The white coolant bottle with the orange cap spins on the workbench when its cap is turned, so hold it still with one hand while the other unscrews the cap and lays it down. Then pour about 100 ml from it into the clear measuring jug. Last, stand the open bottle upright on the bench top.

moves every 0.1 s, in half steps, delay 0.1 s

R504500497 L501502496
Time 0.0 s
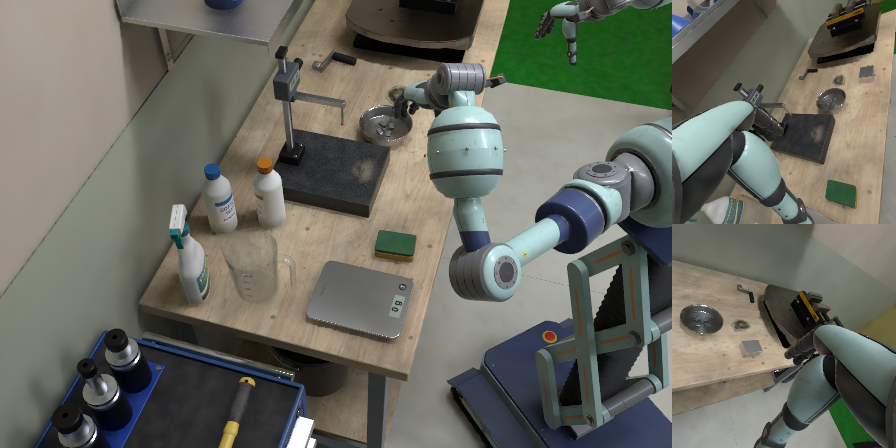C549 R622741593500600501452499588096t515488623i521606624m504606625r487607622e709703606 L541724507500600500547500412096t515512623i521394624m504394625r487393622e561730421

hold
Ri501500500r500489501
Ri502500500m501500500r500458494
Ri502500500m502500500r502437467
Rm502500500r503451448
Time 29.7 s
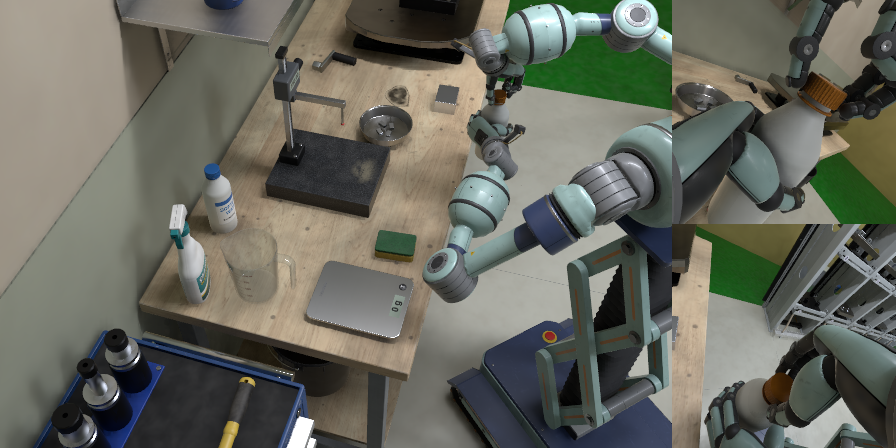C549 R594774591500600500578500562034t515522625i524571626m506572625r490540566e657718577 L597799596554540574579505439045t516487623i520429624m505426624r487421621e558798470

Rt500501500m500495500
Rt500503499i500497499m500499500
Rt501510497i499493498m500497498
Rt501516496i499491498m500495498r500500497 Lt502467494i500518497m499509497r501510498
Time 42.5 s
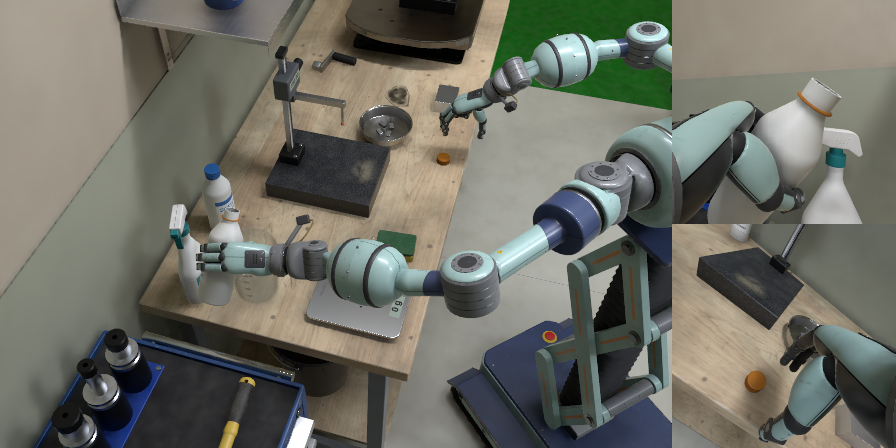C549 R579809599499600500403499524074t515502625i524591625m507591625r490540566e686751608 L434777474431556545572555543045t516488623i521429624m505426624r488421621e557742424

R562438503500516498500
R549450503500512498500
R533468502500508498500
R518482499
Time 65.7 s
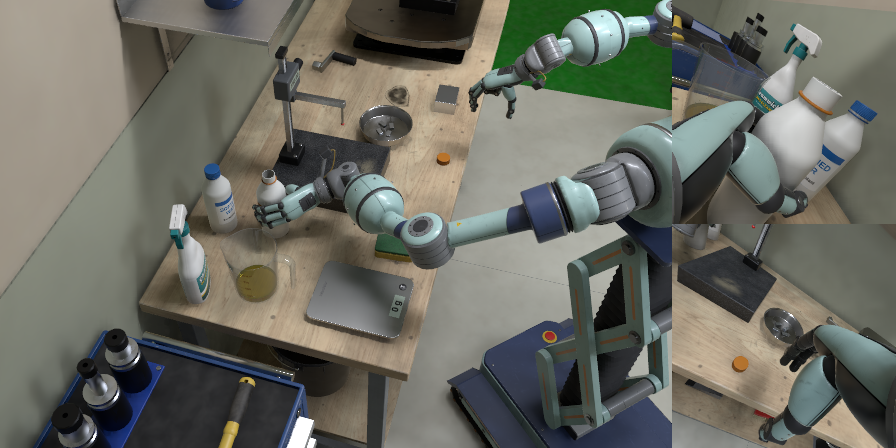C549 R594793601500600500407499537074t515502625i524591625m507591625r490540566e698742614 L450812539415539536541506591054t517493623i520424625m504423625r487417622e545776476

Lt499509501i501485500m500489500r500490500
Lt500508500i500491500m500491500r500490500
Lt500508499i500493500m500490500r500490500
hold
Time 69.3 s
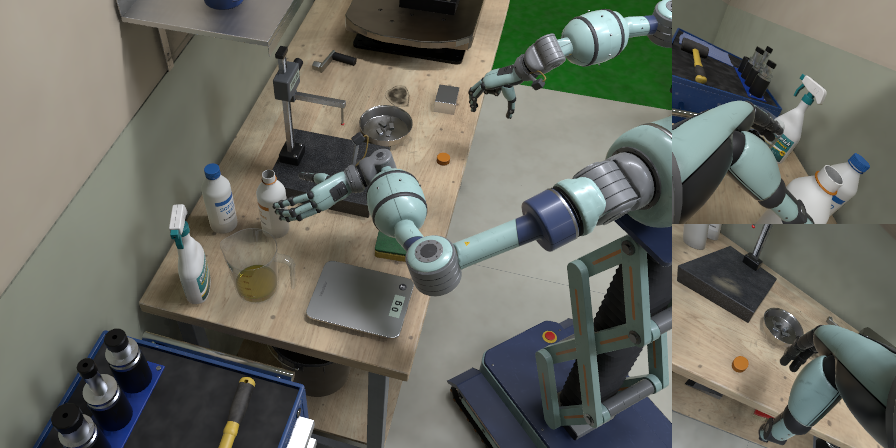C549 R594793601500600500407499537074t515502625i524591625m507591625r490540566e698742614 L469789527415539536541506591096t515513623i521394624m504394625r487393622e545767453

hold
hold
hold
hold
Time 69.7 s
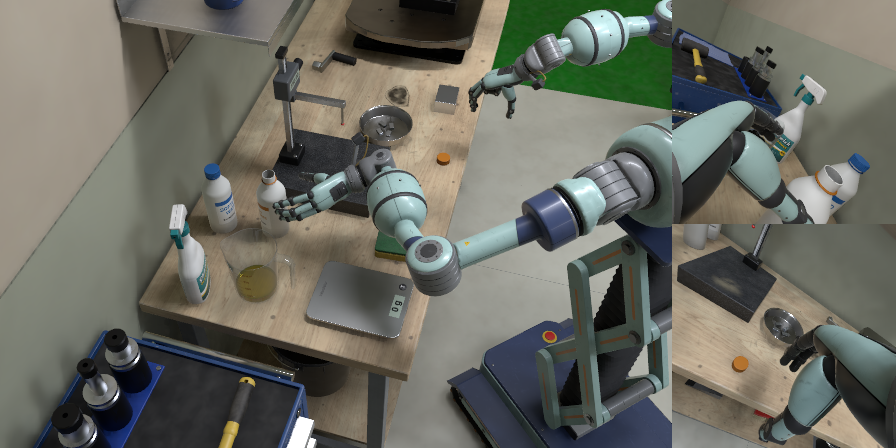C549 R594793601500600500407499537074t515502625i524591625m507591625r490540566e698742614 L469789527415539536541506591096t515513623i521394624m504394625r487393622e545767453

hold
hold
hold
hold
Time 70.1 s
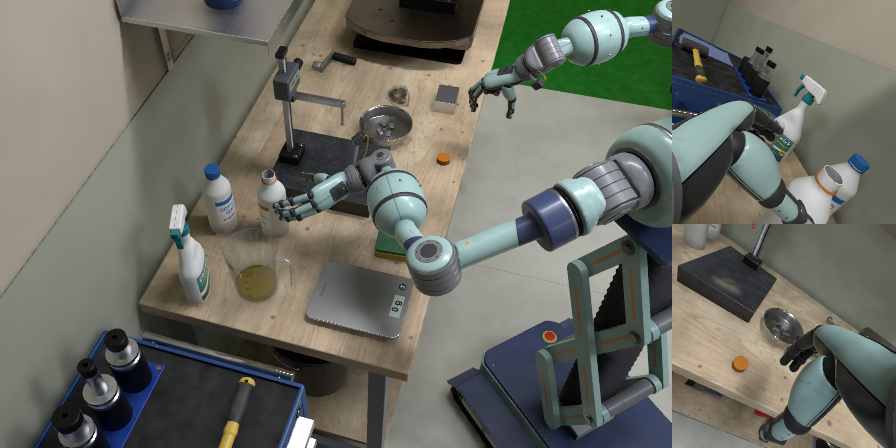C549 R594793601500600500407499537074t515502625i524591625m507591625r490540566e698742614 L469789527415539536541506591096t515513623i521394624m504394625r487393622e545767453

hold
hold
hold
hold
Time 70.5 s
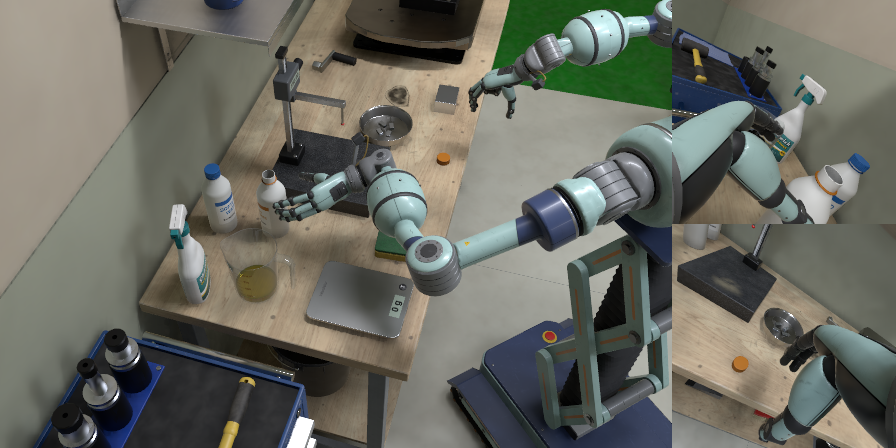C549 R594793601500600500407499537074t515502625i524591625m507591625r490540566e698742614 L469789527415539536541506591096t515513623i521394624m504394625r487393622e545767453

hold
hold
hold
hold
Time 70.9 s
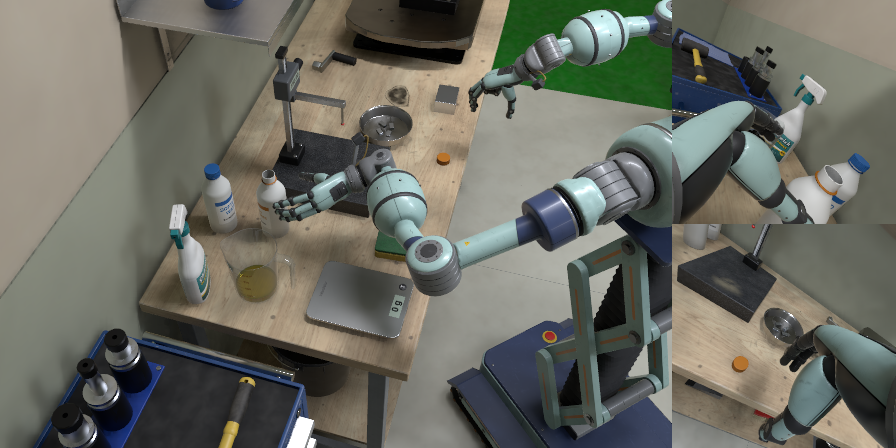C549 R594793601500600500407499537074t515502625i524591625m507591625r490540566e698742614 L469789527415539536541506591096t515513623i521394624m504394625r487393622e545767453

hold
hold
hold
hold
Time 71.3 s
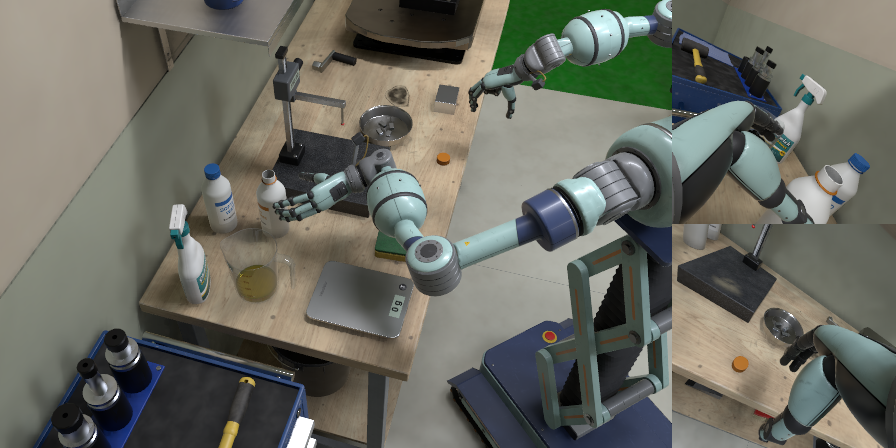C549 R594793601500600500407499537074t515502625i524591625m507591625r490540566e698742614 L469789527415539536541506591096t515513623i521394624m504394625r487393622e545767453

hold
hold
hold
hold
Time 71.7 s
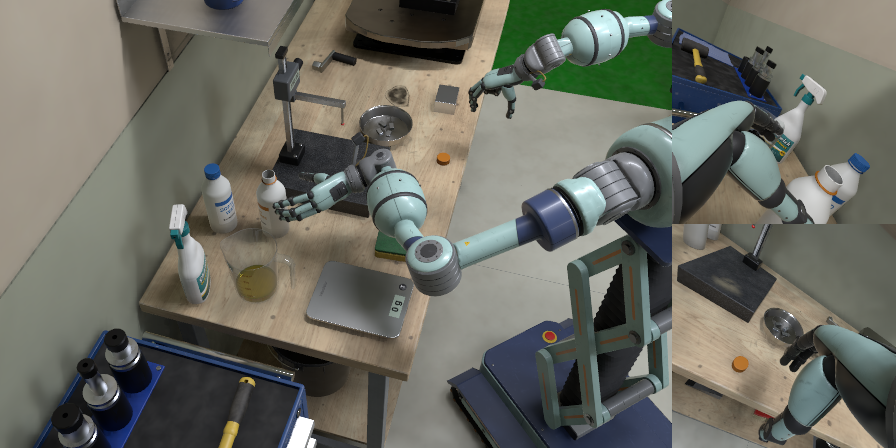C549 R594793601500600500407499537074t515502625i524591625m507591625r490540566e698742614 L469789527415539536541506591096t515513623i521394624m504394625r487393622e545767453

hold
hold
hold
hold
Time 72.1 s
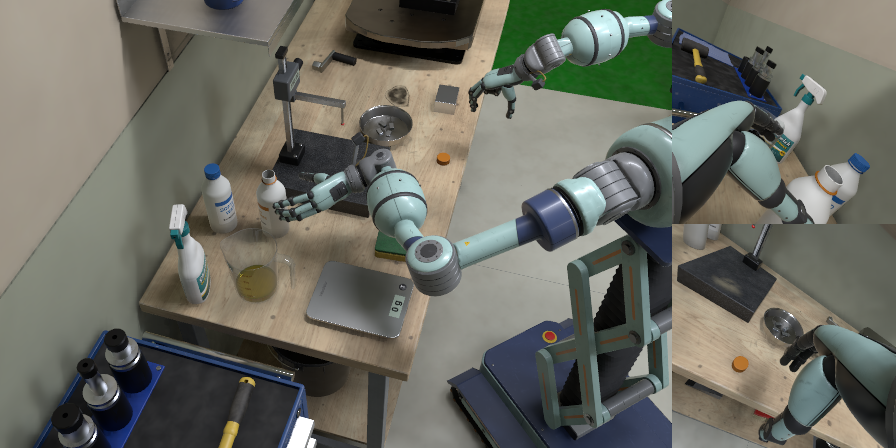C549 R594793601500600500407499537074t515502625i524591625m507591625r490540566e698742614 L469789527415539536541506591096t515513623i521394624m504394625r487393622e545767453

hold
hold
hold
hold
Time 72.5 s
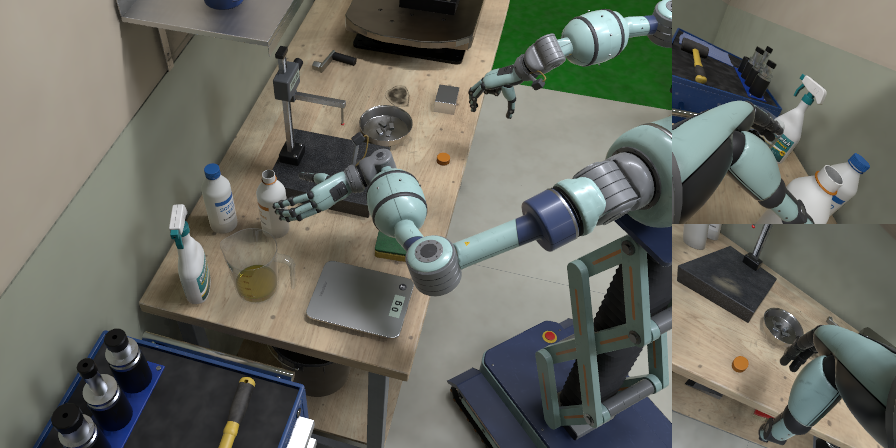C549 R594793601500600500407499537074t515502625i524591625m507591625r490540566e698742614 L469789527415539536541506591096t515513623i521394624m504394625r487393622e545767453

hold
hold
hold
hold
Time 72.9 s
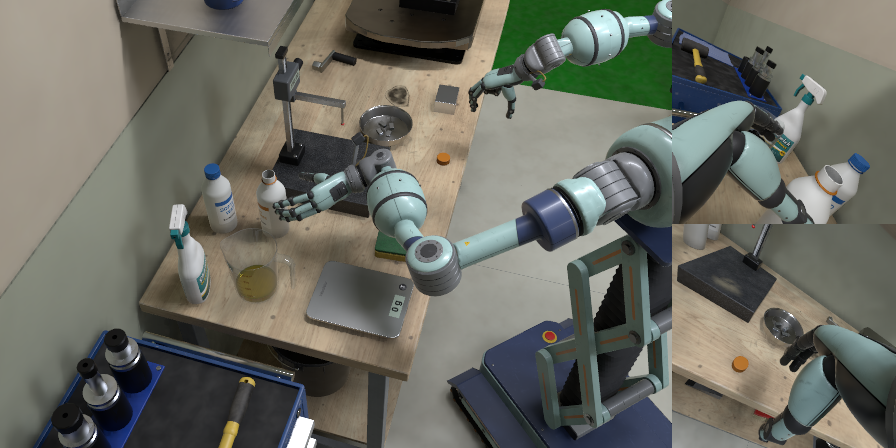C549 R594793601500600500407499537074t515502625i524591625m507591625r490540566e698742614 L469789527415539536541506591096t515513623i521394624m504394625r487393622e545767453

hold
hold
hold
hold
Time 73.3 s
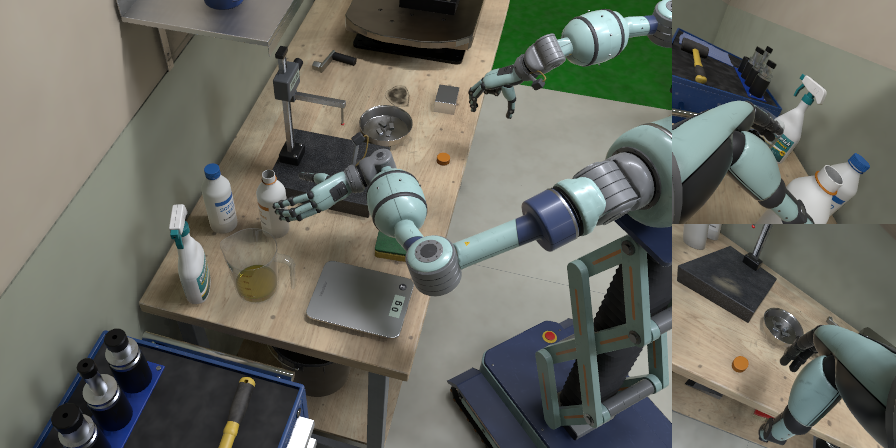C549 R594793601500600500407499537074t515502625i524591625m507591625r490540566e698742614 L469789527415539536541506591096t515513623i521394624m504394625r487393622e545767453

hold
hold
hold
hold
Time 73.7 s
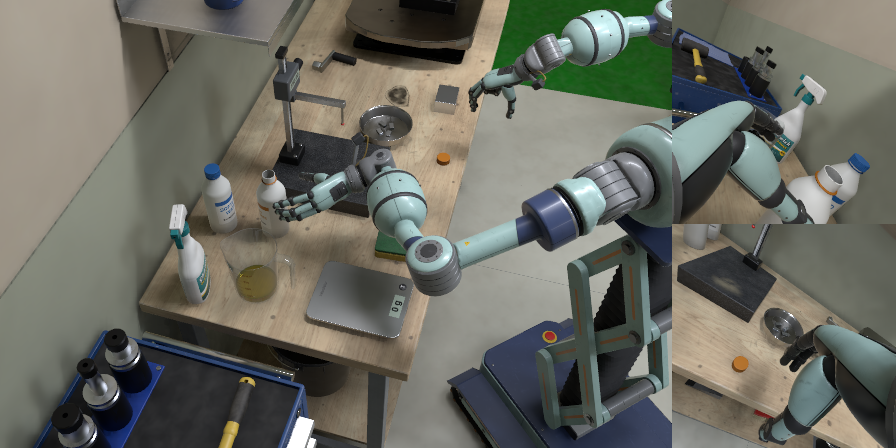C549 R594793601500600500407499537074t515502625i524591625m507591625r490540566e698742614 L469789527415539536541506591096t515513623i521394624m504394625r487393622e545767453

hold
hold
hold
hold
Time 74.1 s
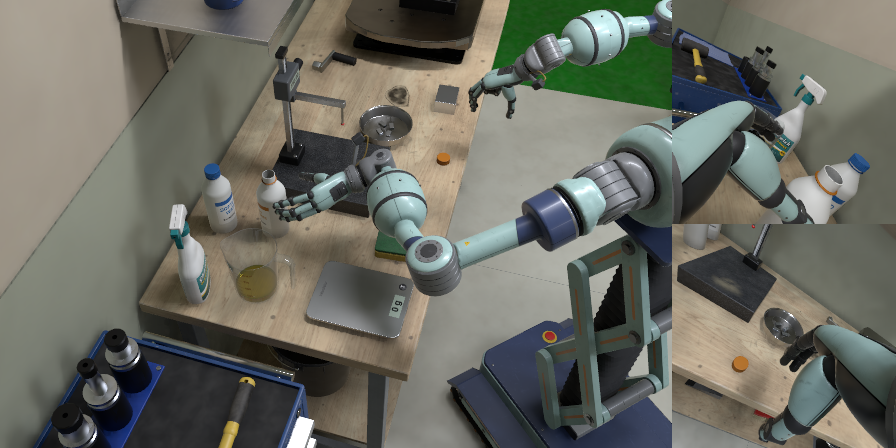C549 R594793601500600500407499537074t515502625i524591625m507591625r490540566e698742614 L469789527415539536541506591096t515513623i521394624m504394625r487393622e545767453

hold
hold
hold
hold
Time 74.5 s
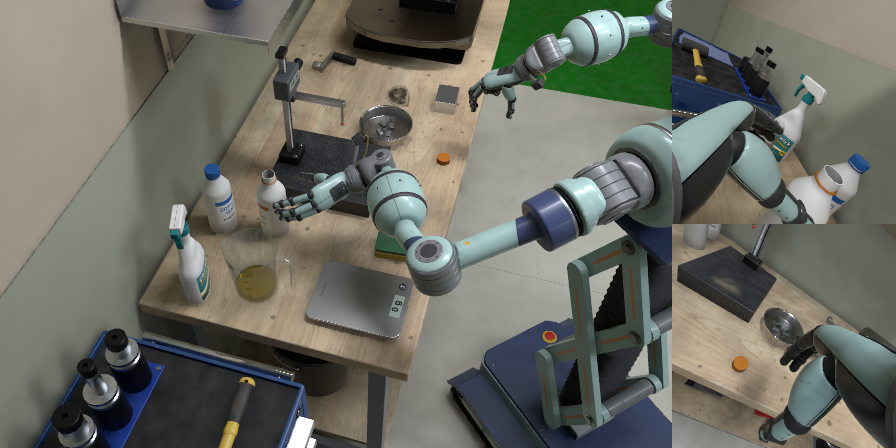C549 R594793601500600500407499537074t515502625i524591625m507591625r490540566e698742614 L469789527415539536541506591096t515513623i521394624m504394625r487393622e545767453

done
